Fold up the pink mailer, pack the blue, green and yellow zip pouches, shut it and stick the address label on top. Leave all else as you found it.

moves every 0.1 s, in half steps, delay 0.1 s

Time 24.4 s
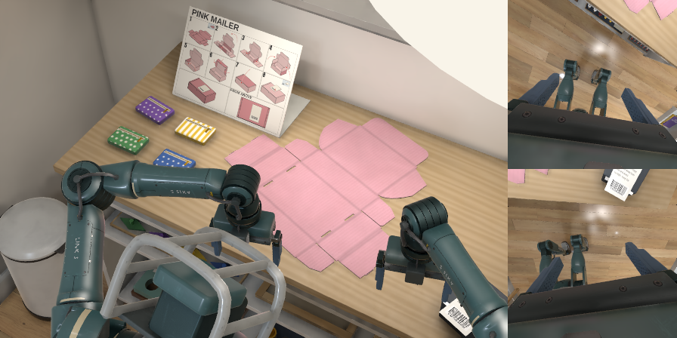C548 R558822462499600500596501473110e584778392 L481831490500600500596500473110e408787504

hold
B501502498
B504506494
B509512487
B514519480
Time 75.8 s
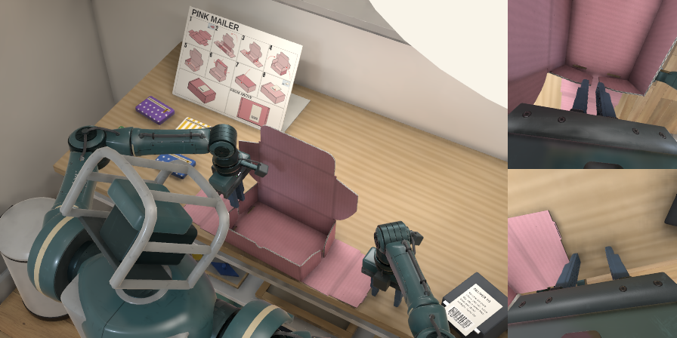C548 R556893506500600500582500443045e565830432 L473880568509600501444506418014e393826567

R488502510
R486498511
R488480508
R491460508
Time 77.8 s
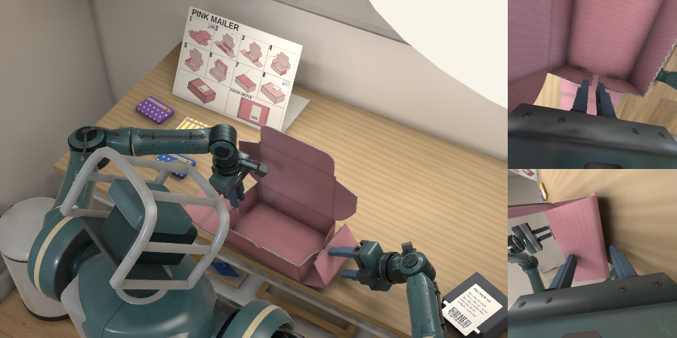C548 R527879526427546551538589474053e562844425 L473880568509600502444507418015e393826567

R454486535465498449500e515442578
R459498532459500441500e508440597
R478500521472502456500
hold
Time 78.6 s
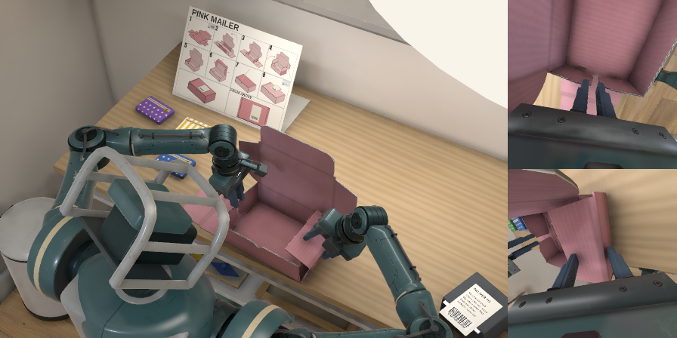C548 R518876533451580534566560455051e563834441 L473880568509600502444507418014e393826567

R487514509477502468500
R481520515465504442493
R493526519476508427500
R510532520499510425491
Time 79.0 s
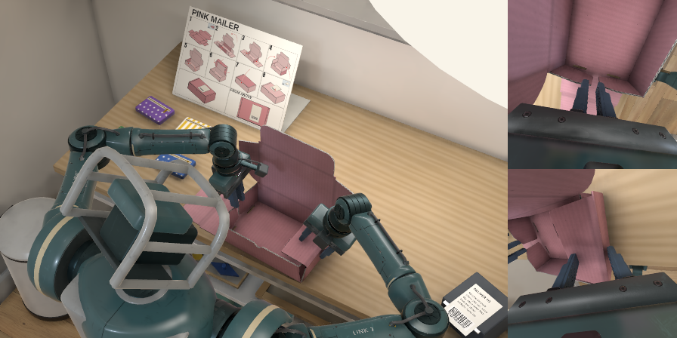C548 R515879535475594521577533446045e560828457 L473880568509600502444507418014e393826567

R519534519516508430500e479478552
R521536517524506437497
R520538516531504452500
R518538512533502467496
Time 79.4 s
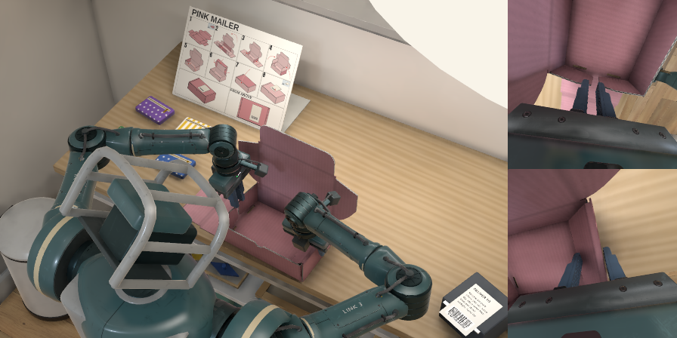C548 R518885538522592532582501442037e556826465 L473880568509600502444507418014e393826567

R515526505522500483500
R512510497508500495484
R511500495
R515500493497500499490
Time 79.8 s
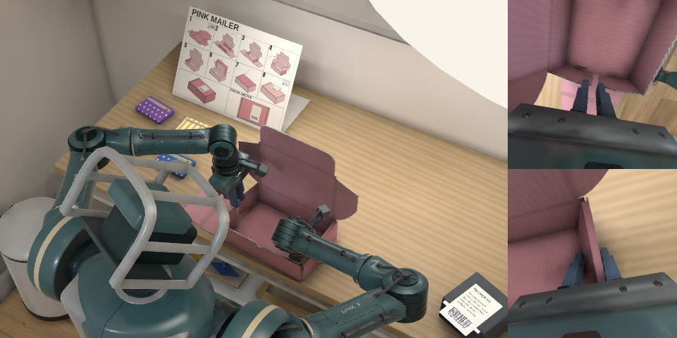C548 R520889539531584544581501442023e557829463 L473880568509600502444507418015e393826567

R509500496496500498490
R508498497496502498491
R503500501496502498493
R501502502497502499495
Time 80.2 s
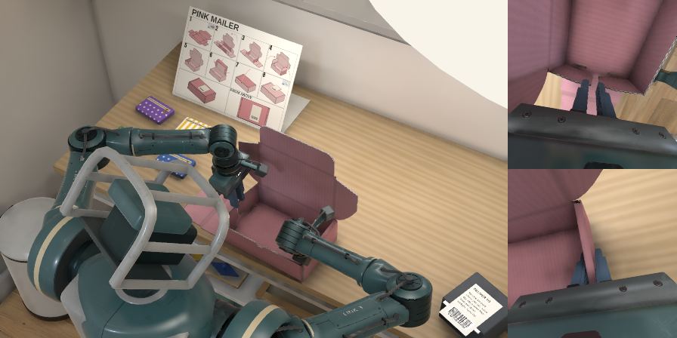C548 R522889538531584544581501442009e557828462 L473880568509600502444507418014e393826567

R501502502497500499495
hold
hold
R500514500497502499508
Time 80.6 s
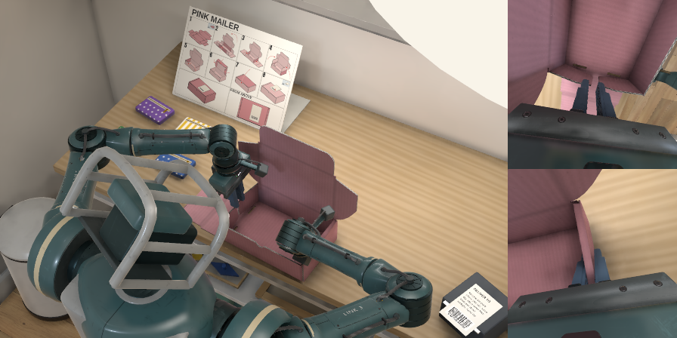C548 R522889538531584544582501442008e558828462 L473880568509600502444507418014e393826567

R500526500
R498534501
R498542501
R500540500496502498508
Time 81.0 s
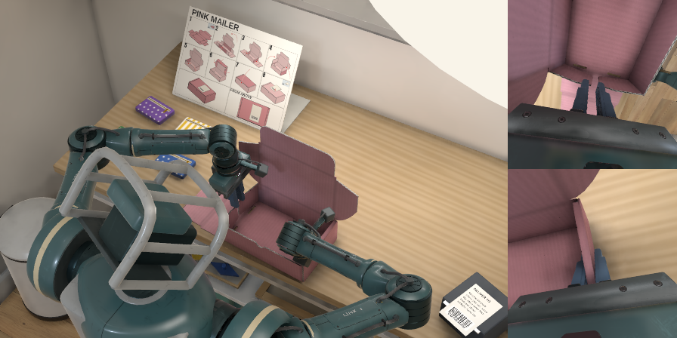C548 R522891538530585544582501442009e557830462 L473880568509600502444507418015e393826567

Re493508512
hold
hold
hold
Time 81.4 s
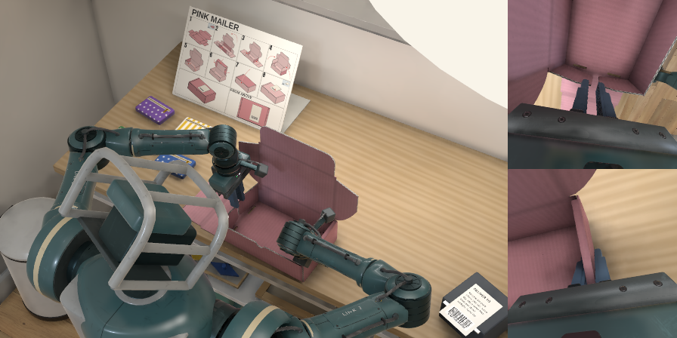C548 R521891538529585543582501442009e557829462 L473880568510600502444507418015e393826567

hold
R499526503 L479484497495482503504
R499522503 L458456498495462503510
L445458512495438503500
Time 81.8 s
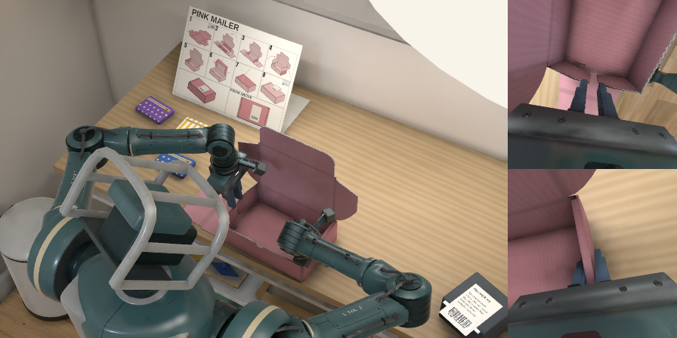C548 R521891538529585543582501443009e557829462 L469876568508600501454505411025e389824567

L443480525495424503506
L441498534495416503500e452490496
L440502536496414505506
L439502535496414505500
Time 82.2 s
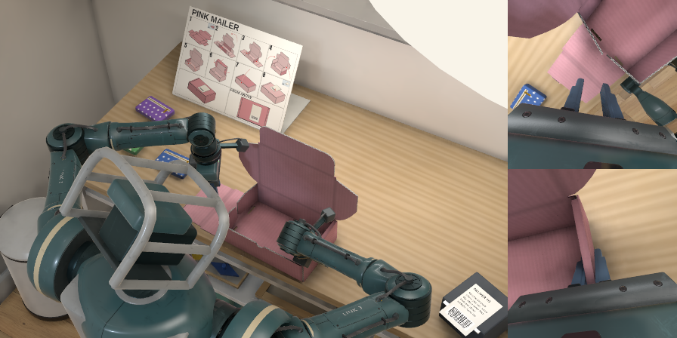C548 R521891538529585543582501442009e557829462 L456873573505600503510502401037e379822566

L439504535495414503505
L439506538495414503500
L438510540495416503503
L440530551495430503500
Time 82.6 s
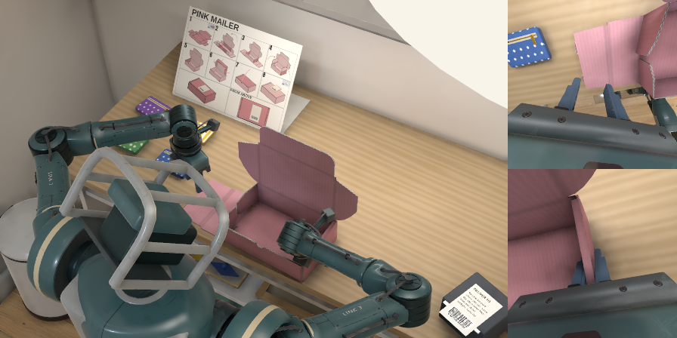C548 R521891538529585543582501442009e557829462 L444874581501600501565500424045e370823564

L444552560497448502500
L458582553499470503500e480518491
L476596537
L495580518
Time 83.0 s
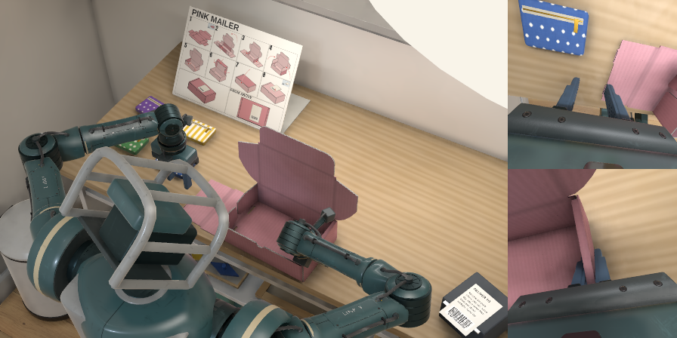C548 R521891538529585543582501442009e557829462 L435889591500600500582500443045e366827562

L505552504
L511522495
L513508491
L515504490
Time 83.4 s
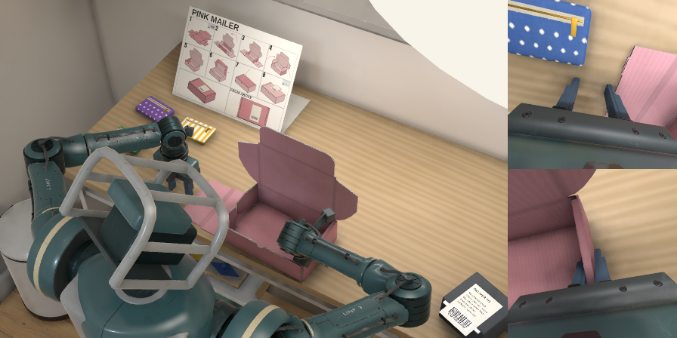C548 R521891538529585543582501442009e557829462 L436895590500600500582501443044e367829562

L516502492
L515484493
L511462495
L516446492
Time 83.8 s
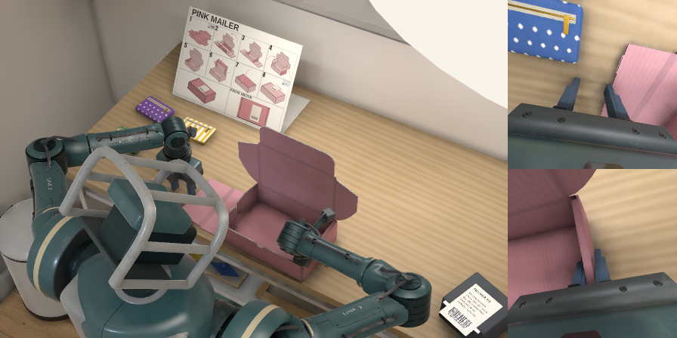C548 R521891538529585543582501442009e557829462 L438890589499600501582501443044e368829563

L520446490
L528454484
L534462478
L544476472
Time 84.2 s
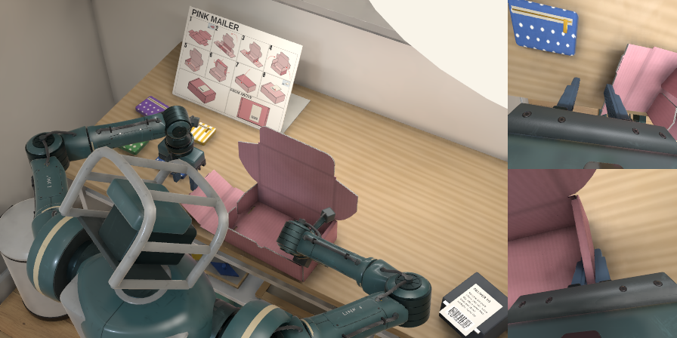C548 R521891538529585543582501442009e557829462 L441882586499600501582501443044e371826564

L547488470494500494512e523496506
L547506470477500468500e488510496
L542516473456500440513
L535518477445500423500
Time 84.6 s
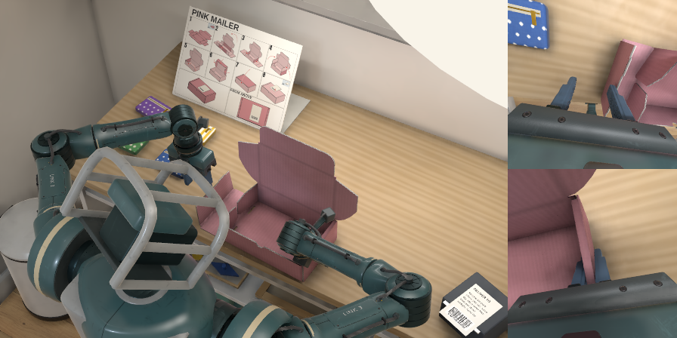C548 R521891538529585543582501442009e557829462 L450881580520597485580476445059e369828563

L535514477445500419500
L535510477446500421500
L536504479449500426500
L545494473463500443500
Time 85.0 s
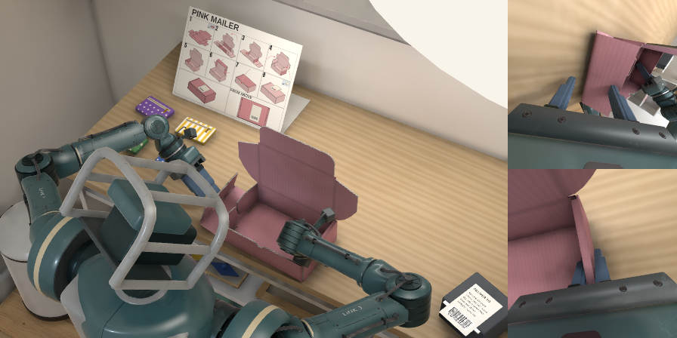C548 R521891538529585543582501442009e557829462 L457883575565561454550420466059e361841557

L555482467478498466494e513530494
L557476463500500500500e519490511
L551478465519500529493
L558490457533502550500
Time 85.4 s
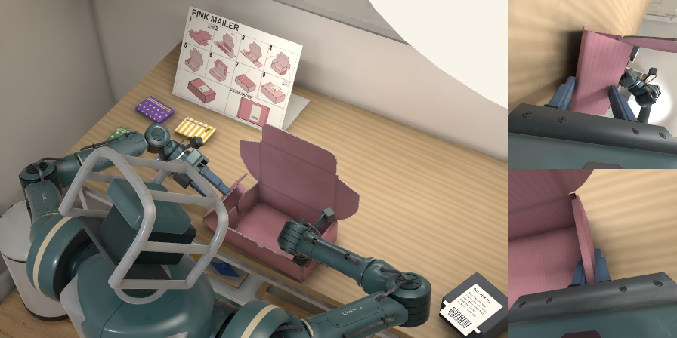C548 R521891538529586543582501442009e557829462 L467877569566561455550421466059e364840558

L557504459537502557500
L541516468525502539500
L519524485510500515500
hold
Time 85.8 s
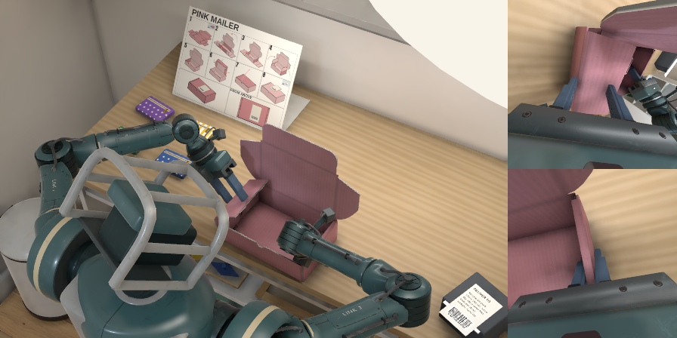C548 R521891538529586543582501442009e557829462 L473874565550580466565440454051e374832564

hold
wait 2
L502514499500500504500
L500504500503500508500
L501500502505500508500
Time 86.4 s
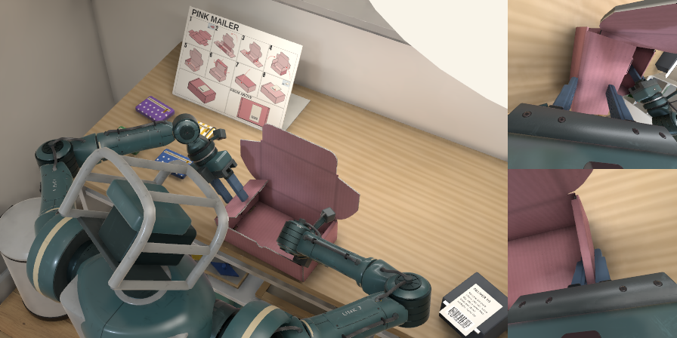C548 R521891538529586543582501442009e557829462 L473875565548581466566441454051e375832564

L499500503507500510511
L496502505511500517500
L493504507514500522500
L494504506513500516500
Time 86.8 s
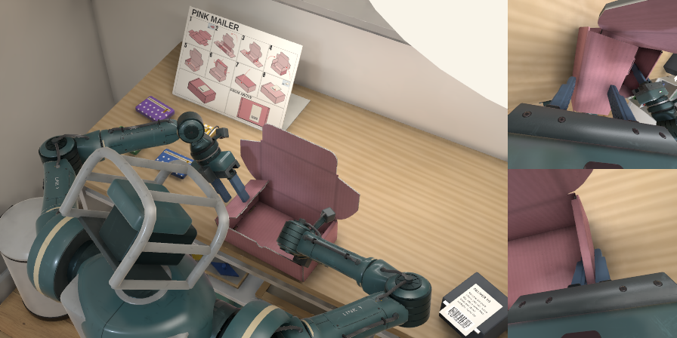C548 R521891538529586543582501442009e557829462 L473874565540587471571450450063e378829565

hold
L499504503
hold
hold
hold
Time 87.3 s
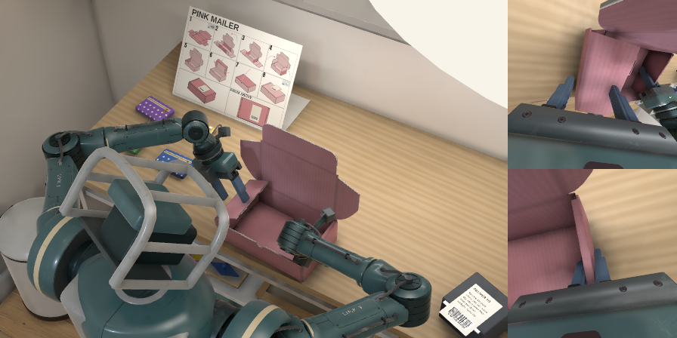C548 R521891538529586543582501442009e557829462 L472874566536590475573456449063e378828565

hold
hold
L502504503
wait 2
L499504503
hold
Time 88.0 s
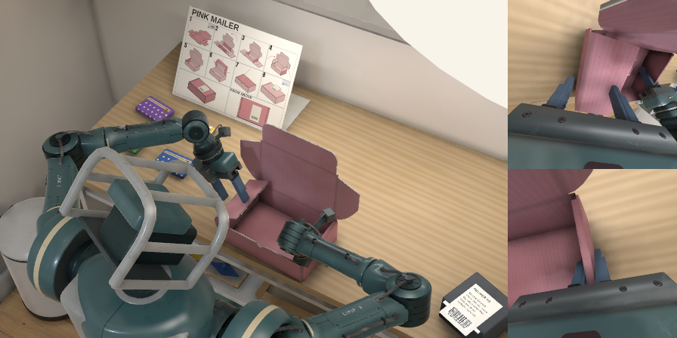C548 R521891538529586543582501442009e557829462 L472875566536590475573456448063e378828565

L501506502
L501514502494500494500
L503522501490498488492
L506524498491498487500
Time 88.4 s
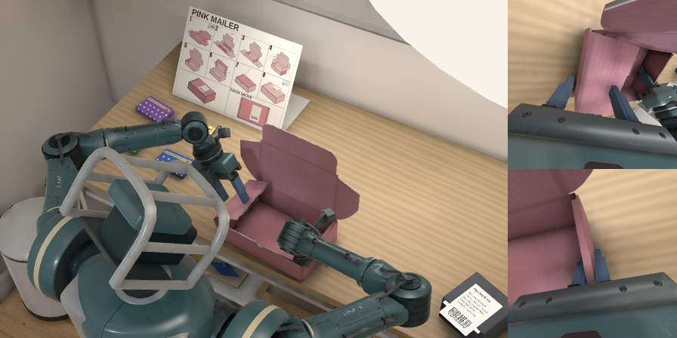C548 R521891538529586543582501442009e557829462 L472877566540587472572451450060e377830565

L513520494497500495489
L520518490512502518500
L521522489529500538495e575464516
L519528500551494538500
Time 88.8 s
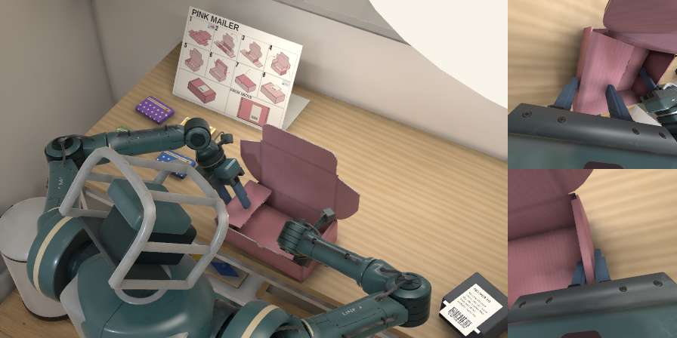C548 R521891538529586543582501442009e557829462 L475880563532592478575462447045e383829566

L514536515566490524496
L511538524570490512500
L509542528566492502497
L509542528556494490500
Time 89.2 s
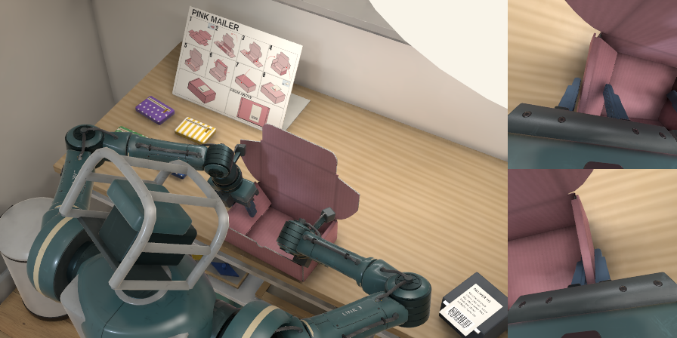C548 R521891538529586543582501442009e557829462 L477887567521595525582497443038e392825567

L506538524545498481496
L499526517525500484500
L493512512510500493484
L492502510
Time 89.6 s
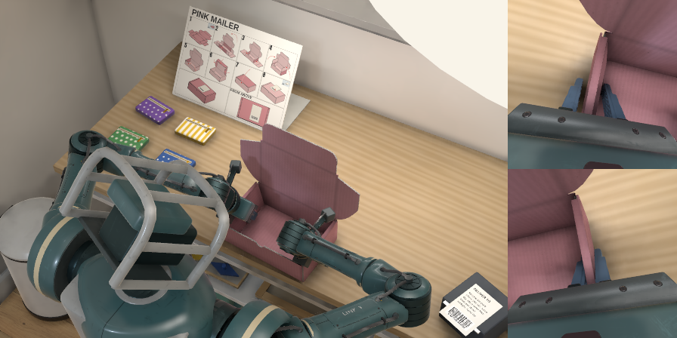C548 R521891538529586543582501442009e557829462 L478892569530585543582500443026e391829566

L489500512501500502474
hold
L497500507
hold
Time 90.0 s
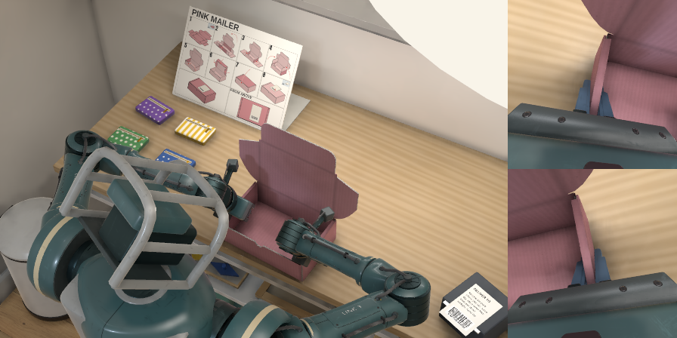C548 R521891538529586543582501442009e557829463 L477891570531585543582500443009e389829566

hold
L499512506500498500497
L499524506
L500536504
L500546504501500502508
L500548504
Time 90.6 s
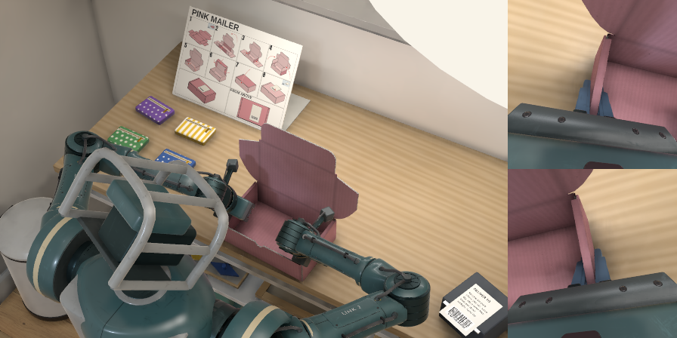C548 R521891538529586543582501442009e557829463 L477892570530585543582500443010e389830566

L500542504500500500508e506510498
Le503512498
hold
hold
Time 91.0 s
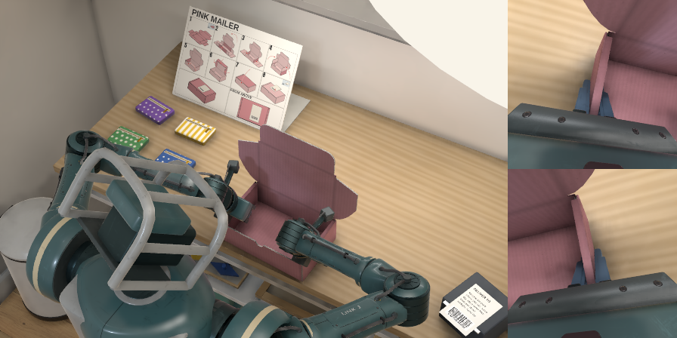C548 R521891538529586543582501442009e557829463 L477893570530585543582500443010e390829566

R503510501501500497500 L500522504500500500500
R500502504499500498500 L502506506
R509500513499498498500 L508502512502498499500
R521500525501494497500 L516502521502494499500
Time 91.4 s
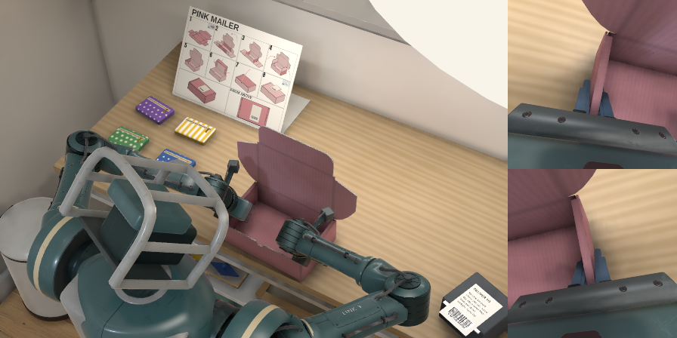C548 R521891538529586542582501442009e557829463 L476893570529586542582500443010e390829566

R527502530501494497500 L521502522502492499500
R526502529500494500500 L519502521
R516502518 L513502516503496501500
R507502507
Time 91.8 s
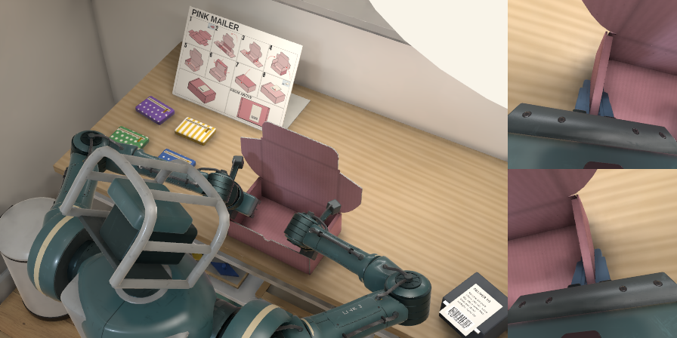C548 R526891544527586544584501446009e557828463 L480893574528586543584500446010e393829566

R501502502501500497500
L501502502502498499500
hold
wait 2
B505505500
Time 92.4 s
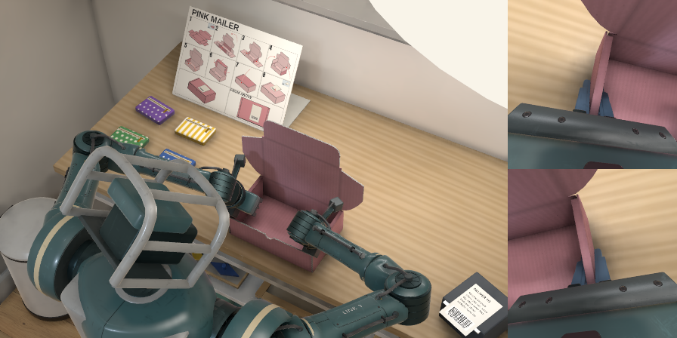C548 R526891544527586544584501446009e557828463 L480892574528586543584500446009e393829566

B513513501
L500504504 B522522501
B529527502
B532530501
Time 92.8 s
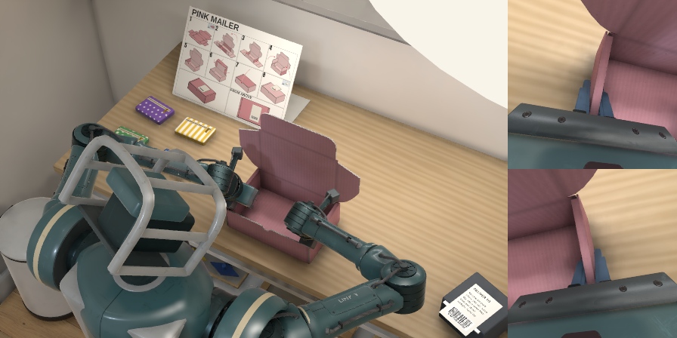C548 R523891558527586544584501446009e555828474 L477892587527586543585500447009e391829577

B530528501
B524524501
B515515501
B506506501
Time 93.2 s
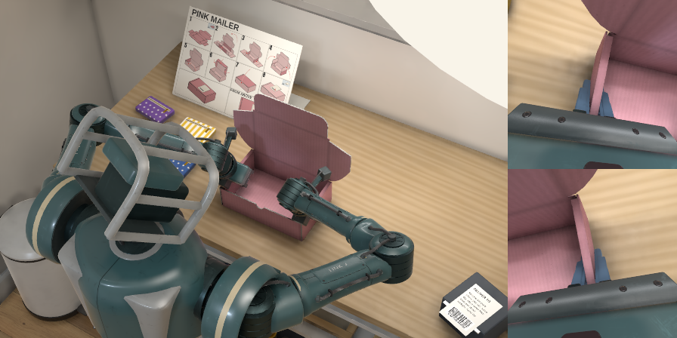C548 R520891570527586544585501447009e552828488 L474893600527586543585500447009e388829591

hold
hold
hold
hold
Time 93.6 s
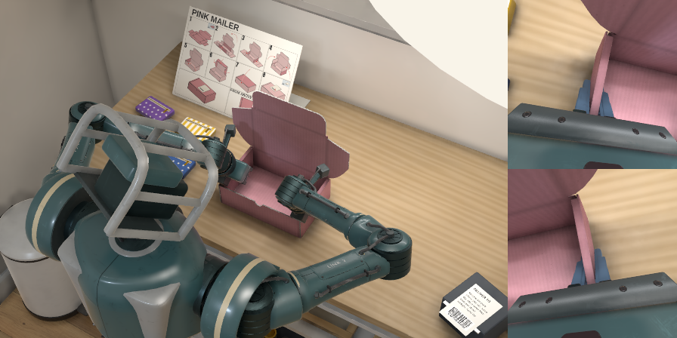C548 R520891570527586544584501447009e552828489 L474892600527586543585500447010e387829591

R500500500500500500500 L500500500500500500500
hold
hold
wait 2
R500500500500500500517 L500500500500500500516
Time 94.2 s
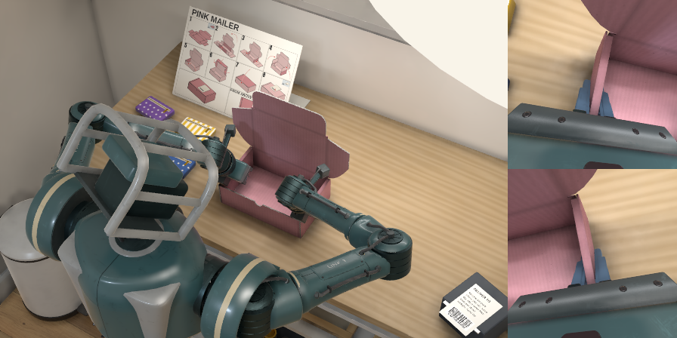C548 R520891570527586544584501446009e552828488 L474892600527586543585500447010e387829591

hold
hold
hold
L500502500
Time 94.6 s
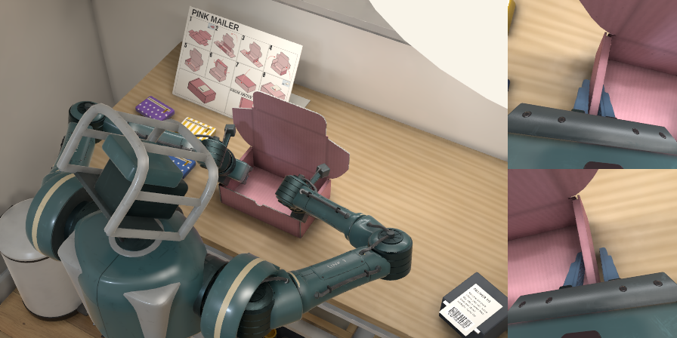C548 R520891570527586544585501447026e552828488 L474892600527586543584500447021e387829591

hold
R499484498496500500516 L498486497498500501516
R495450492491500504500 L492454488492498505500
R492416484479500511519 L484418479480498513516
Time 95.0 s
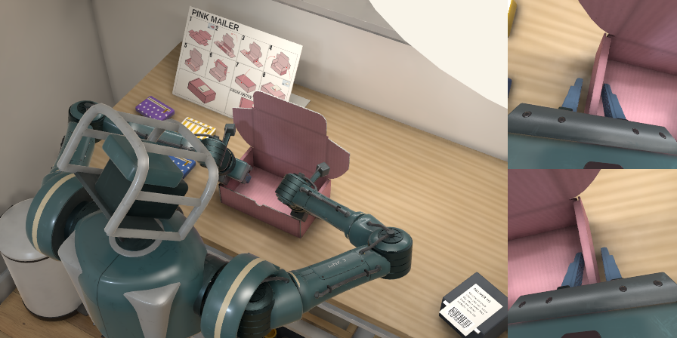C548 R520886569526587541585500447039e552826489 L474889599526587541585500447042e387827591

R490398470464500521500 L474392471463498524500
R503402457460498531500 L452398486454500528500
R530420443468496540500e509478485 L422430520455502527500e461458499
R558446431482496545494 L397468550465508523503
